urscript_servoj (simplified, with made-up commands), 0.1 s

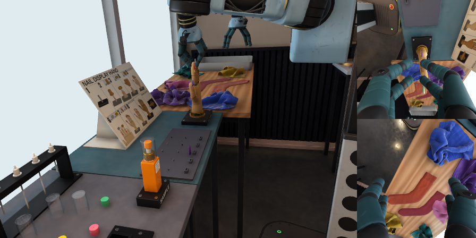R joints 94 74 -84 97 92 -99 -25, 462 -402 1118, 0 0 -100, 67 74 0, 112, tips 19 -66 131, 19 66 131, -19 66 131, -19 -66 131. L joints 103 47 -96 110 -75 74 74, 452 96 1117, 4 -29 -96, 98 21 -2, 13, tips 18 14 131, 19 -15 132, -19 -14 131, -19 14 131. Torso joints 790. Base. Camera -27 976 1275, 51 -78 -36, -85 -52 -7
right: servoj([1.6425, 1.2931, -1.4695, 1.6860, 1.6134, -1.7343, -0.4343])
right: rq_move(0)
right: set_thumb([0.019, -0.066, 0.131])
right: set_index([0.019, 0.066, 0.131])
right: set_middle([-0.019, 0.066, 0.131])
right: set_ring([-0.019, -0.066, 0.131])
left: servoj([1.7952, 0.8156, -1.6721, 1.9127, -1.3099, 1.2988, 1.2879])
left: rq_move(226)
left: set_thumb([0.018, 0.014, 0.131])
left: set_index([0.019, -0.015, 0.132])
left: set_middle([-0.019, -0.014, 0.131])
left: set_ring([-0.019, 0.014, 0.131])
set_torso([0.790])
set_base([0.000, 0.000, 0.0000])

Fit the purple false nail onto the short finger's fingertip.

right: servoj([1.6425, 1.2926, -1.4697, 1.6865, 1.6120, -1.7342, -0.4335])
left: servoj([1.7479, 1.0282, -1.7138, 2.0524, -1.3708, 1.2850, 1.1872])
left: set_thumb([0.018, 0.015, 0.131])
left: set_middle([-0.019, -0.014, 0.130])
set_base([0.000, 0.000, 0.0005])
